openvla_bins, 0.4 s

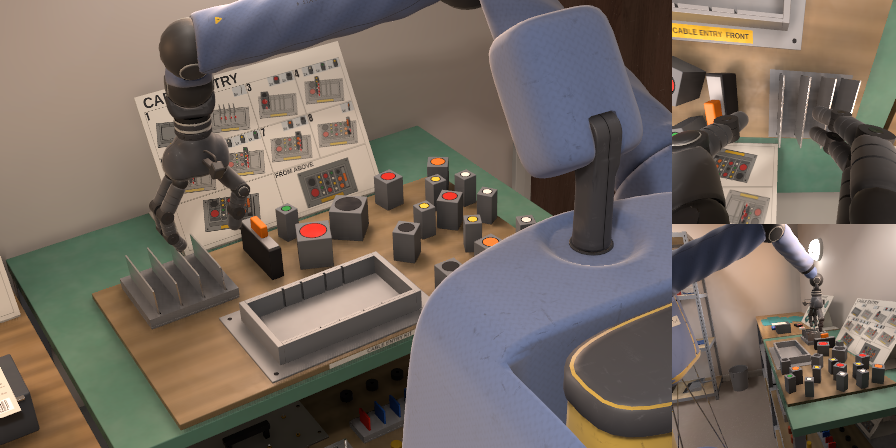R -224 7 1849, 2 86 50, -87 26 -42, 84, tips 0 -59 177, 15 47 178, -15 47 178. Camera 1972, -7 -85 -53

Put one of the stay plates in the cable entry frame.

127 129 128 128 128 128 82 128 140 128 128 116 128 128 116 128
